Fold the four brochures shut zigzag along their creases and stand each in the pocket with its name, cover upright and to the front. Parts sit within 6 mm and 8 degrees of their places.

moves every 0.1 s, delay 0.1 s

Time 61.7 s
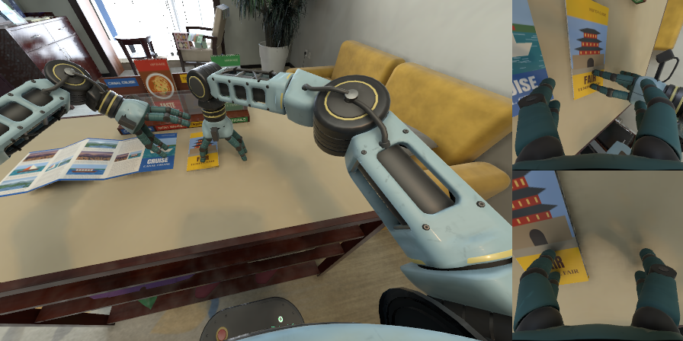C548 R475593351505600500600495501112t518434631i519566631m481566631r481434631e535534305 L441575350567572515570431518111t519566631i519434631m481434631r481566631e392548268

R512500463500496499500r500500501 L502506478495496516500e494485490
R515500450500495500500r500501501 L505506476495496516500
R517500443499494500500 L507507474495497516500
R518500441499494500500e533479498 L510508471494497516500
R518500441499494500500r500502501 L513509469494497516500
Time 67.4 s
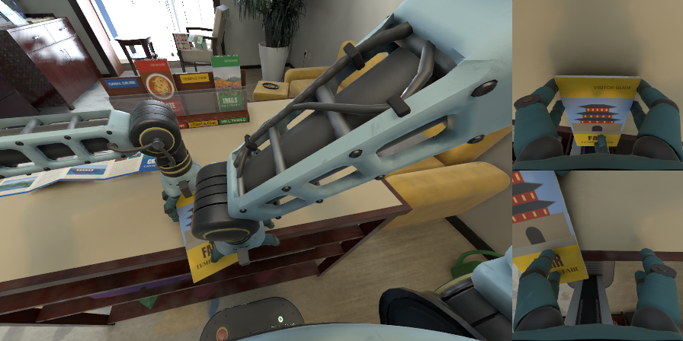C547 R494594283503598518597493523112t518433631i519566631m481566631r481434631e549488265 L464593307503600503591496542095t519555631i519444631m481444631r481556631e396532268

Lt500492502i500514503m500513503r500488503
Lt500486502i500523503m500522503r500480503
Lr500479502
L501499500
Rr500502500 Lr500479502
L500499500
L500499501
hold
R501500500 L500499501
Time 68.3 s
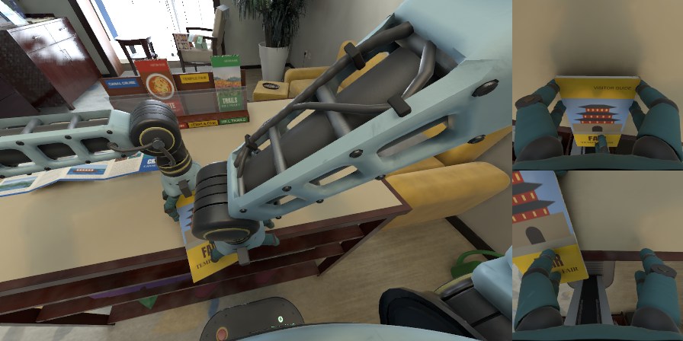C547 R494594283503598518597493523112t519434631i519566631m481566631r481435631e549488265 L463593307503600503591496542092t519554631i519445632m481445632r481555632e396532268

R508494504500500499500t500502500r500501501 L500492501503500501500
R517484510499500498500r500500501e528503514 L500482501507501502500
R529477521498500497500r500499500e548509527 L500469504513502504500
R537474532498500497500t500499500e560516534 L500458508517502506500
R542477542498500497500e562522534 L499451515520502508500
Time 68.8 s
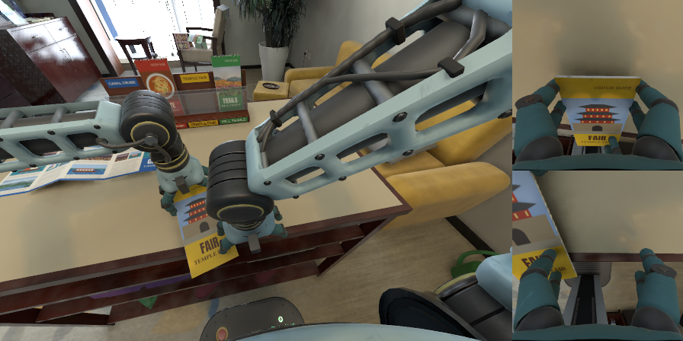C547 R500589287504598517597492523112t519436631i519566631m481566631r481435632e557489268 L463587308501599512591494540092t519554631i519445632m481445632r481555632e396530266

R544480548r500499500e561528531 L498448520521502508500
R543483550498501498500e556532527 L497447526522502508500
R543485551499501497500e553537525 L496447531522502508500
R543487552499501497500e546539522 L495448536521502508500
R543489553e539537517 L494450540521502508500
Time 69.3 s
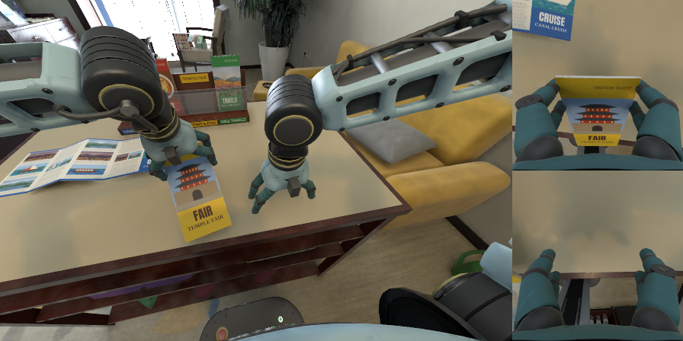C547 R517581306507599513597490523112t519434631i519566631m481566631r481434631e581500280 L461565319491591541593493535092t519554631i519445632m481445632r481555632e398520263

R543490554499500497500e533535513 L493452543521502507500
R542491554e525529509 L492454545521502507500
R542492553499500497500e520529509 L491457547520502507500
R542493553e515525509 L491458549520502507500
R542494554499501498500e510522509 L491461551520502507500
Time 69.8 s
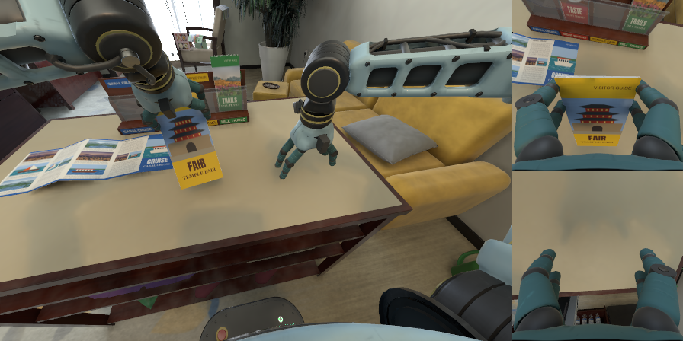C547 R534577328509599511597489523112t519434631i519566631m481566631r481434631e595514285 L458546338484575564595493531092t519554631i519445632m481445632r481555632e402514262

R542495554500501498500e506521511 L491463553520502507500
R541495554500500498500 L490466554521502507500
R541496553500500498500 L490467555521503507500
R542496553499500498500 L489470556521503507500
R542497553500500497500 L489472557521503507500e515504514
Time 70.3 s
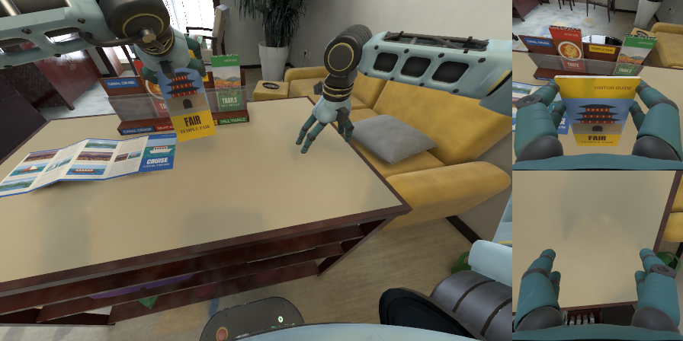C547 R551575350511599509597487523112t519434631i519566631m481566631r481434631e598522289 L455531361480553583596495526092t519554631i519445632m481445632r481555632e407513265

R542498553500500497500 L488476558522502508500
R543500553500500497500 L488479559523503508500
R544501552499500497500 L489484558523503508500
R544503550499500497500 L489488557523503508500
R541506542499500497500 L490494549521503507500
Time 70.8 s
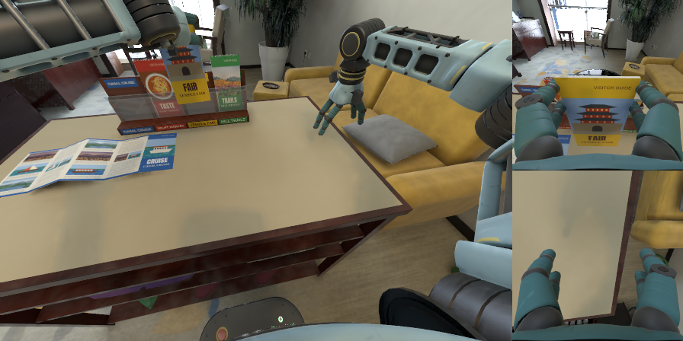C548 R569575372514599505596485523112t519434631i519566631m481566631r481434631e591526296 L450520385479524595598498522092t519554631i519445632m481445632r481555632e414516272

R536508532499500497500 L491498540518502506500
R525506519 L494500525512502504500
R513503509
L498501503
hold
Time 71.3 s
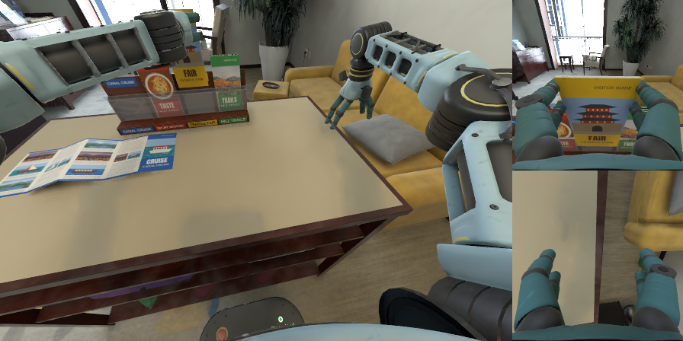C548 R581578382516599503596484523112t519434631i519566631m481566631r481434631e581532304 L448519398481504598598500519092t519554631i519445632m481445632r481555632e419523278

hold
hold
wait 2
R498498498 L498499498
R498498497
L498499498
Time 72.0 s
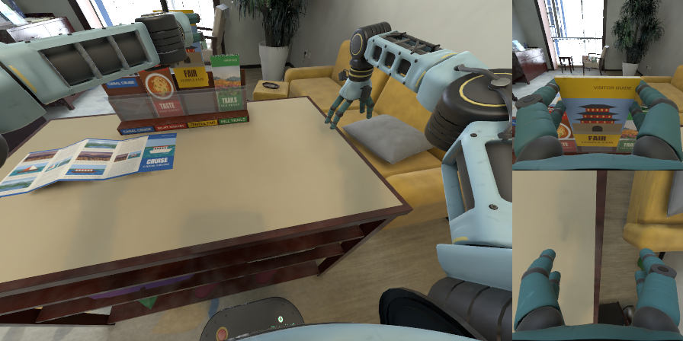C548 R581578382517599504596483523112t519434631i519566631m481566631r481434631e581532304 L448519399481504598598500519092t519554631i519445632m481445632r481555632e419523279

hold
hold
L498499504
L496499511
L495500519
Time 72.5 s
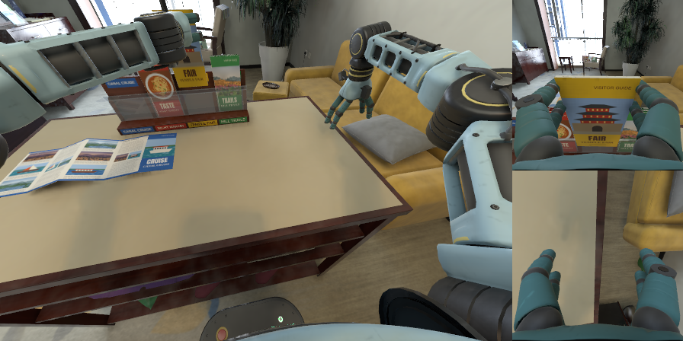C548 R581578382517599504596483523112t519434631i519566631m481566631r481434631e581532304 L447519400481504598598500519092t519554631i519445632m481445632r481555632e419523279

L494502524500499500500
L494505524
L495509521
L496518515500500500500
R499498498 L496528510499500500500
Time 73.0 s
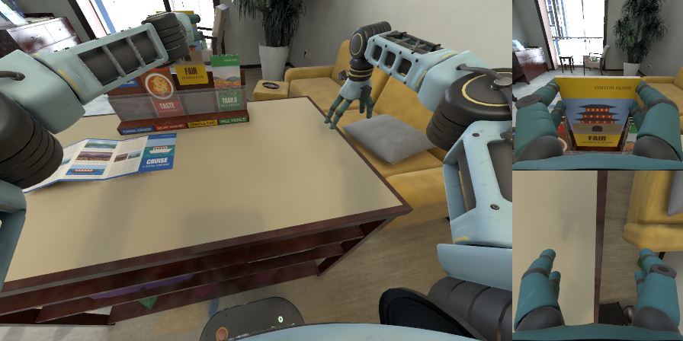C548 R581578382517599504596483523112t519434631i519566631m481566631r481434631e581532304 L445521409480504598598500520092t519554631i519445632m481445632r481555632e428528283

L497539507498500499500
L497546505497500499500
L498550504496500499500
L498550503
L498542502497500499500
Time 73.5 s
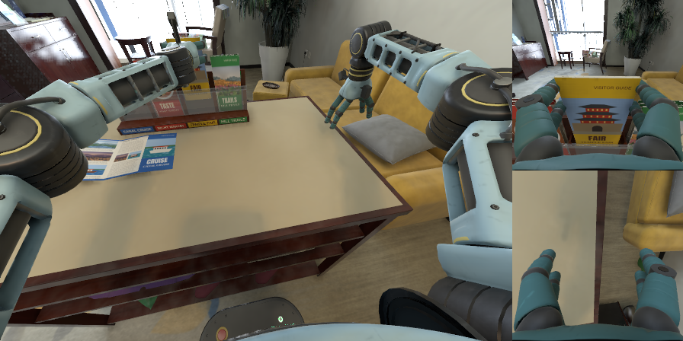C548 R581578382517599504596483523112t519434631i519566631m481566631r481434631e581532304 L445536413480507598598500520092t519554631i519445632m481445632r481555632e430535286

L499533500
L499520499
hold
L499503498
hold
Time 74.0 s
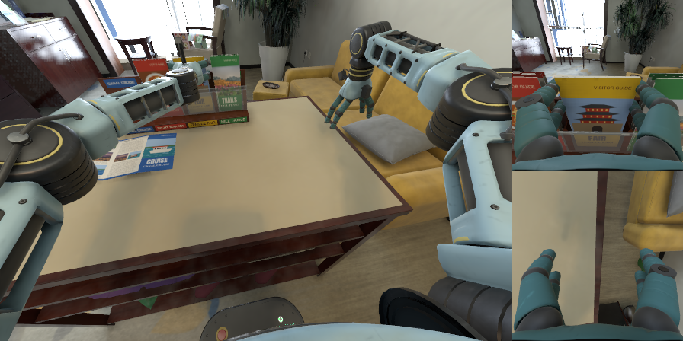C548 R581578382517599504596483523112t519434631i519566631m481566631r481434631e581532304 L445549414480510598598500520092t519554631i519445632m481445632r481555632e430540287

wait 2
Lt500493501i500511501m500511501r500490501
Lt500501500i500501500m500501500r500501500
Lt500502500i500498500m500498500r500502500
Lt500504500i500496500m500496500r500504500
Lt500506500i500494500m500494500r500506500
Lt500506500i500494500m500494500r500506500
Lt500503500i500497500m500497500r500502500
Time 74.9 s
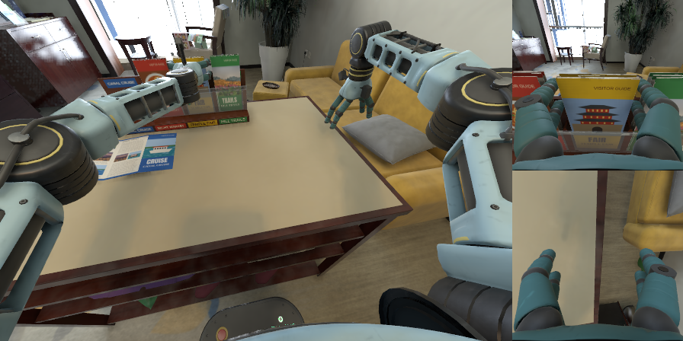C548 R581578382517599504596483523112t519434631i519566631m481566631r481434631e581532304 L445549414480510597598500520104t519560631i519440631m481440631r481560632e430541287

hold
L500499492r500499500
L502498480e482486494
L505497469497500499500e473479489
L506497462490500497500
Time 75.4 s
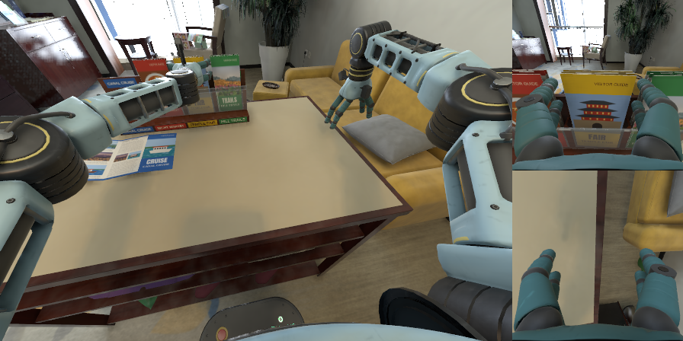C548 R581578382517599504596483523112t519434631i519566631m481566631r481434631e581532304 L445549411480510597598500520108t519562631i519438631m481438631r481561632e427539286

L508499459483501495500
L509500457479501493500
L511502455477502493500
L512504454476502492500
L514505453475502492500
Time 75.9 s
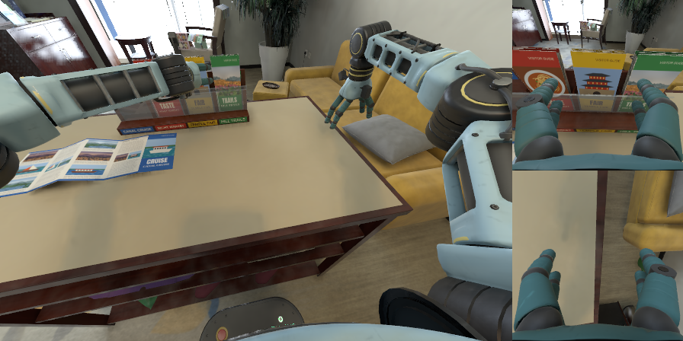C548 R581578382517599504596483523112t519434631i519566631m481566631r481434631e581532304 L449549394483534593598497519108t519562631i519438631m481438631r481562632e416529280

L515507454475502492500
L515509455475502492500
L515510456475502492500
L514513457475502492500
L514514459475502492500
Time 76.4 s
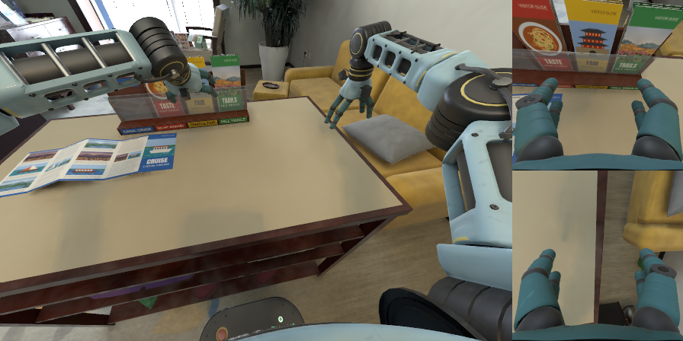C548 R581578382517599504596483523112t519434631i519566631m481566631r481434631e581532304 L455554376490564576598493518108t519562631i519438631m481438631r481562632e411524275

L514516461475502492500
L513517464475502492500
L512520467475502492500
L511521469475501492500
L510524473476501493500
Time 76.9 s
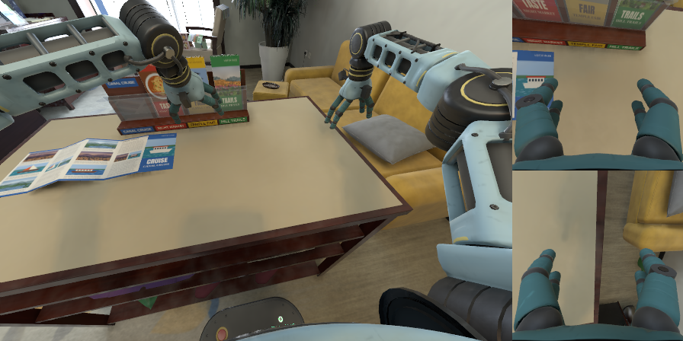C548 R581578382517599504596483523112t519434631i519566631m481566631r481434631e581532304 L460561361500586550598489519108t519562631i519438631m481438631r481562632e410524275

L509525476476502492500
L508527481476502492500
L506528485476502492500
L504527489478501493500
L502525493481501494500
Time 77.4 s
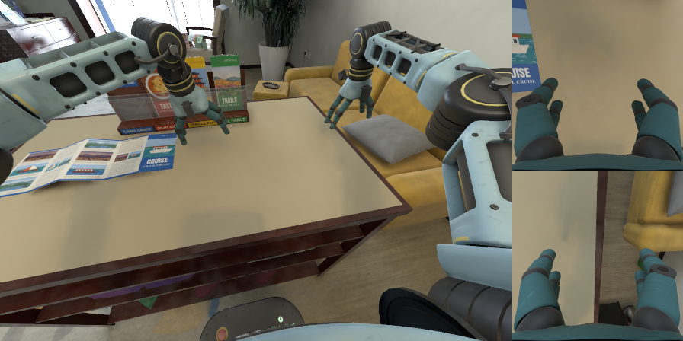C548 R581578382517599504596483523112t519434631i519566631m481566631r481434631e581532304 L464572352510598519597486522108t519562631i519438631m481438631r481562632e413529279

L500518496487501496500
hold
L500503498497500499500
hold
hold
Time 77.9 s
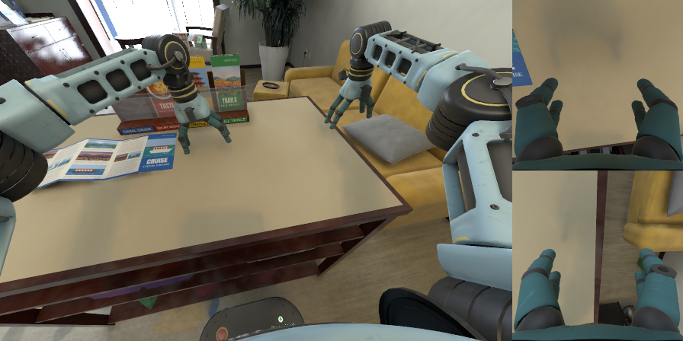C548 R581578382517599504596483523112t519434631i519566631m481566631r481434631e581532304 L464578350515599504596485523108t519562631i519438631m481438631r481562632e417534282

L499500499
hold
B500504500
B500511500
B500520500
B500529501
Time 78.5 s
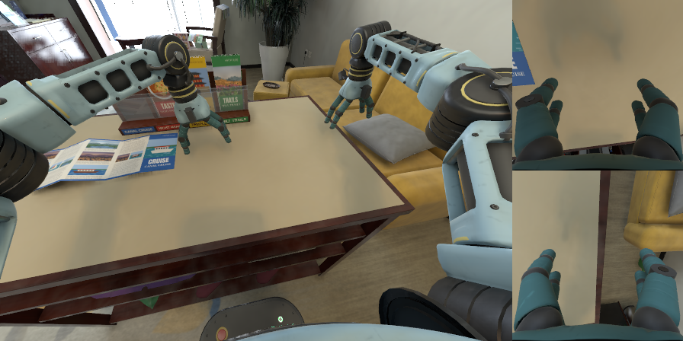C548 R580578382516599504596483523112t519434631i519566631m481566631r481434631e581532304 L464578350515599503596485523108t519562631i519438631m481438631r481562632e417534282

B500537501
B500544500
B501550500
B501556500
B500562501
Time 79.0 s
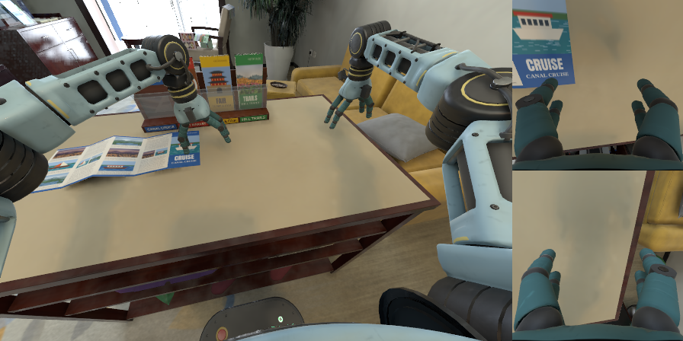C548 R580578382516599504596483523112t519434631i519566631m481566631r481434631e583532304 L464578350515599503596485523108t519562631i519438631m481438631r481562632e420534283

B500566501
B500570501
B500572500
B500574500
B501574500
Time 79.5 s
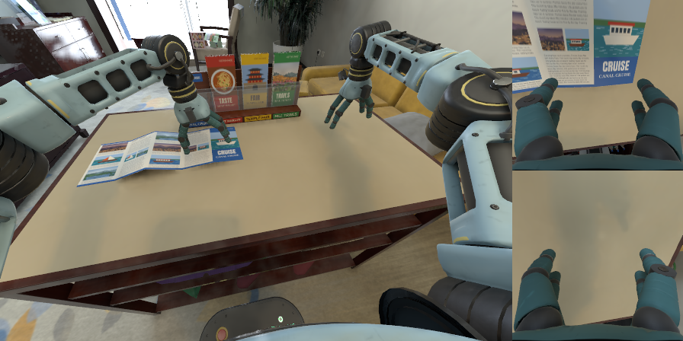C548 R581578382517599504596483523112t519434631i519566631m481566631r481434631e585532305 L464578350515599503596485523108t519562631i519438631m481438631r481562632e421534283

B501574501
B500573501
B500571501
B500567500
B501562500
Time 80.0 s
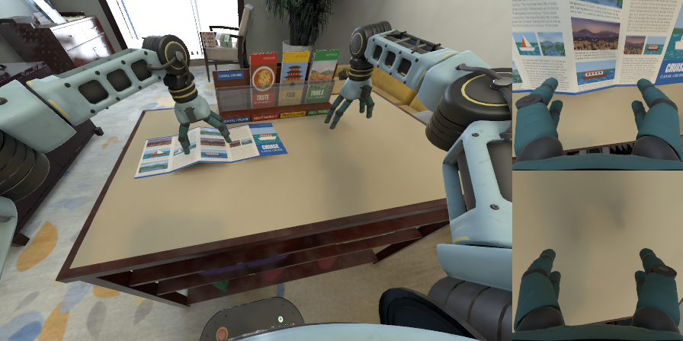C548 R581578382517599504596483523112t519434631i519566631m481566631r481434631e585532305 L465578350515599503596484523108t519562631i519438631m481438631r481562632e421534283

B500557500
B500552501
B500545501
B501538500
B500530500
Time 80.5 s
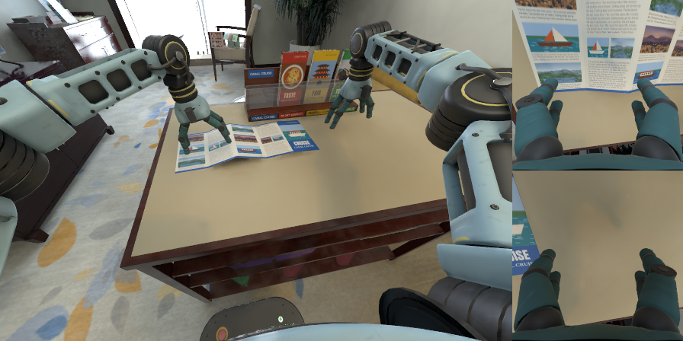C547 R581577382517598504596483523112t519434631i519566631m481566631r481434631e584532304 L465578350515599503596484523108t519562631i519438631m481438631r481562632e420534283

B500522500
B500513500
hold
hold
R502504499 L501503501t500501500i500499500m500499500r500502500 B500500500
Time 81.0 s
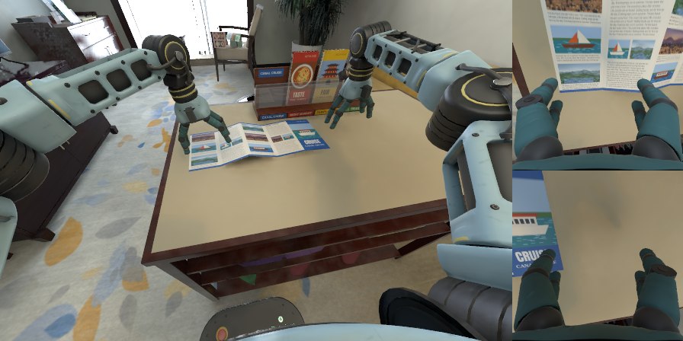C548 R581578382517598504596483523112t519434631i519566631m481566631r481434631e582532304 L465578350515599503596484523108t519562631i519438631m481438631r481562632e418534283

R502522500 L496521508t500504500i500496500m500496500r500505499
R502540501 L491539515
R502544501500501500500 L491544514
R502536501500501500500 L496535509r500501500
R501519499 L499520502501501500500
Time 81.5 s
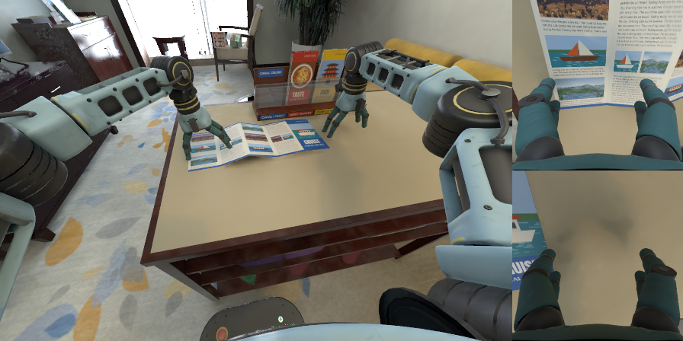C548 R582588383517599504596483523112t519434631i519566631m481566631r481434631e583536305 L463588354515599503596484523111t518566631i519434631m481434631r481566631e419539284

hold
hold
hold
hold
L499500499i500501500
R494500497
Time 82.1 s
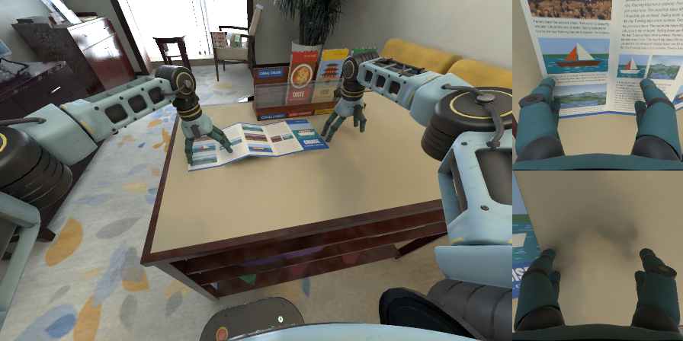C548 R582593383516599504596483522112t519434631i519566631m481566631r481434631e584538305 L462593355515599503596485522111t518566631i519434631m481434631r481566631e419541285

R484501495500500501500
R469501492500500502500t500500499r500500499
R454501488499500502500r500500499e494494500
R443501486499500502500e489492502 L498498499501500496500
R438501484499500503500t500499500e487492503 L496495498502500490500m500501499
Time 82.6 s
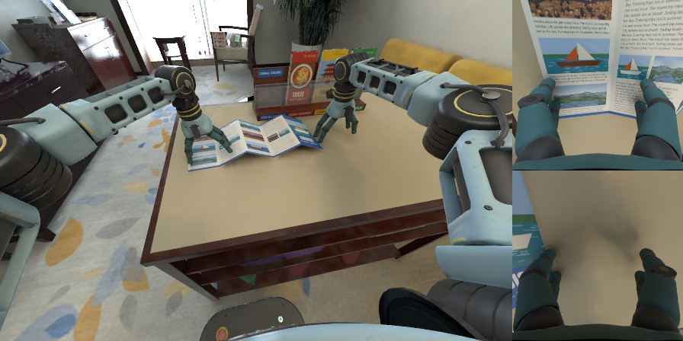C548 R572593381514599503596485522112t519435631i519566631m481566631r481435631e583537304 L462593355515599503596485522111t518566631i519434631m481434631r481566631e419541285

R436501483e484494504 L494492497504500484500
R436500483r500499500e481496505 L492490497505500481500
R435500483e476496506 L492489497505500479500
R436500484e472497507 L491490497505500479500m500499500
R436500484e469498507 L491490497505500478500
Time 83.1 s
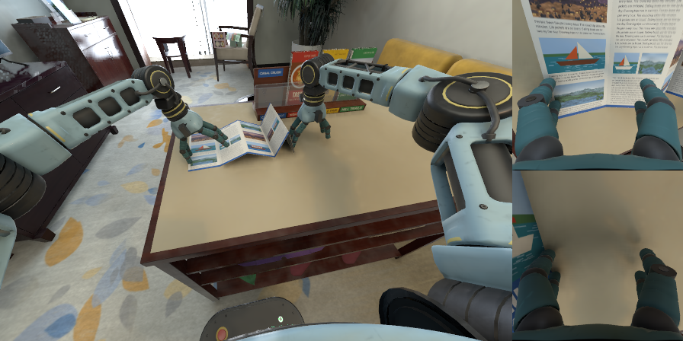C548 R546593375512599503597487522112t519434631i519566631m481566631r481434631e578534306 L461589355536593509590463521111t518566631i519434631m481435630r481566631e410544281

R436500484e466499506 L490491497505500479500m500499501
R436500483t499499500e463500506 L490492497504500479500
R436500484e460501504 L490493497504500479500
R436500484 L490493497505500478500
R437500484 L489494496505500478500
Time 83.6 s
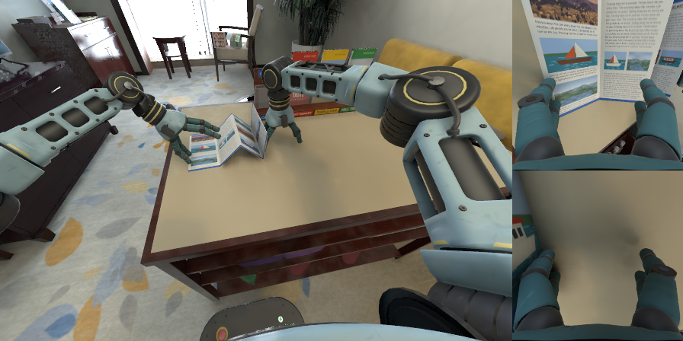C547 R519593369512599503597488522112t518433631i519566631m481566631r481434631e564533309 L457585354561578514576437518111t518566631i519434631m481434631r481566631e399550275

R437500484t500501500 L489495496505500478500
R437500483t501501500 L489495496505500478500i500499500m500499499
R443496484499500504500 L490496497505500480500i500499500m500498499
R455489485498500510500 L491497497504500483500
R468482488497500516500e498496498 L494498498503500487500m500498499
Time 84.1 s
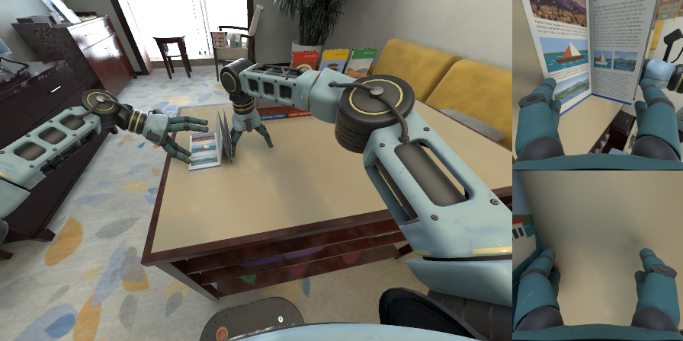C547 R494593362511599502597489522112t519434631i519566631m481566631r481434631e545535309 L453582353581556519555417513111t518566631i519435631m481435632r481566631e393558269

R478479490496500520500e512493501
R480479489496501519500 L499497499i500498499m500497499
R477483487497504516500 L497491498i500498499
R474489484498507510500 L490483498499500503500m500498499
R473495482499510504500 L479473497498500510500i500499500m500500499
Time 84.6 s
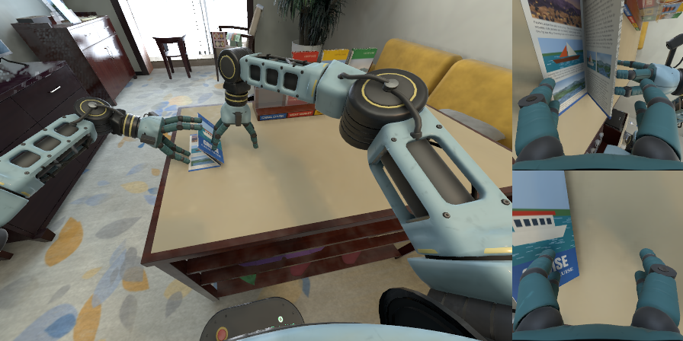C548 R482586358487599497597513520112t519434631i519566631m481566631r481434631e547533308 L451580352585549520547413511111t518566631i519434631m481433631r481566631e391561266

R478506483500511496500 L475475496497499515500i500501500m500501500
R486519486501511488500 L479484492496498517500
R494525491502508484500 L486496489495497517500
R499523496502505483500 L491502486494497516500
R501515495502502486500 L494504485494497516500
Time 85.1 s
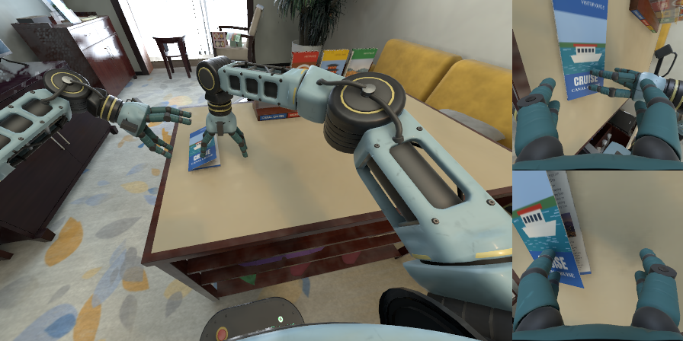C548 R475591352497600499600503507112t519434631i519566631m481566631r481434631e540534307 L443574350573565518563424517111t518566631i519434631m481434631r481566631e390553266

R504506491501500491500 L496504483495497516500
R507502478501498496500e511489500 L498505481495498516500
R512500462500497499500e529479503 L501505480495498516500
R515500449500496500500e538475502 L504507478494497516500
R518499442499496500500e539477500 L507507477494497516500e498487496
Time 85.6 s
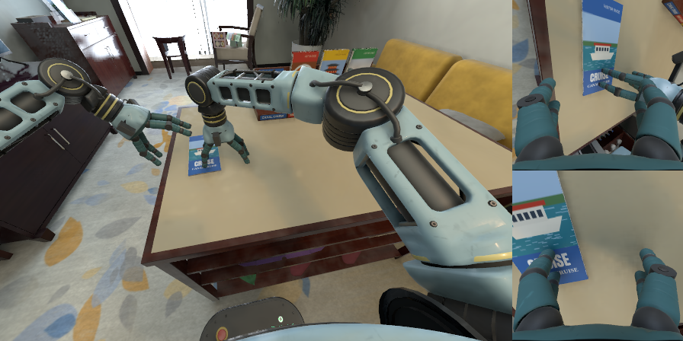C548 R477593345507600501599493508112t519434631i519566631m481566631r481433631e538532306 L441577343556581516578442524111t518566631i519434631m481434631r481566631e388548263

R517500439499495500500r500501501e535480498 L510508474495497516500
R517500439499495500500e530482496 L512509472495497516500
R517500439499495500500 L516510469494498516500
R518499439499496499500r500502501 L520511467494498516500
R517499439499496499500e518483492 L524511466494498515500
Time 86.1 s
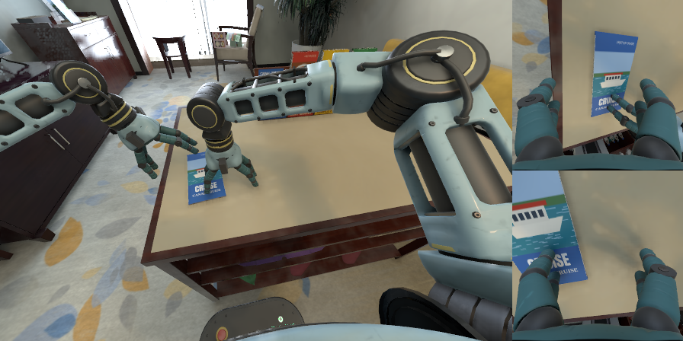C547 R484593321506600502599494514112t519434631i519566631m481566631r481433631e553523305 L445581332536593511587463532111t518566631i519434631m481434631r481566631e387543261

R517499439499495499500e509469482 L526512464495497515500
R516500439499495500500e501455470 L528512462495497515500
R516500439499495500500e496448460 L531513459494497516500
R516500442499496500500r500502500e493452457 L532513459494497516500
R516500448499497499500e493461459 L532513460494498515500
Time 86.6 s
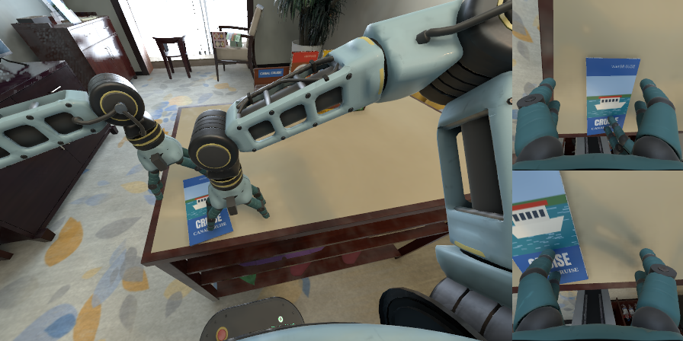C547 R490593296506600503598493520112t519434631i519566631m481566631r481434631e557509296 L455586317514599505591485538111t518566631i519434631m481434631r481566631e390539264

R513500460499497499500e494472468 L527511468496498512500
R508500474e496484480 L518507478497499508500
R503500486e498493491 L510504488
R501500494r500500501e499498497
Rr500499500e500499500
